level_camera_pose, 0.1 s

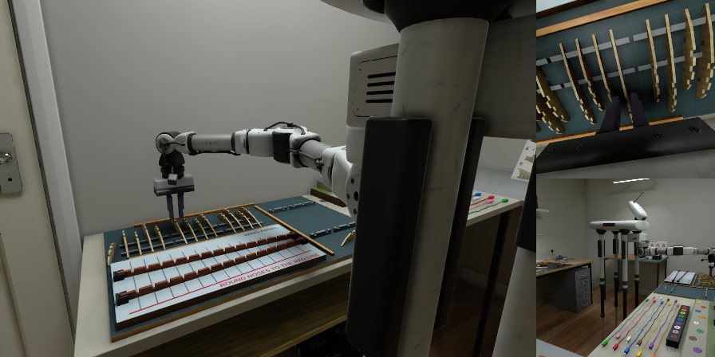R -286 320 844, 0 100 0, -86 0 -51, 18. Base. Camera 388, 0 24 97, 100 0 0
R428580461500600500414500449018 B500500500

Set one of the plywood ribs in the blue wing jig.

R428581461
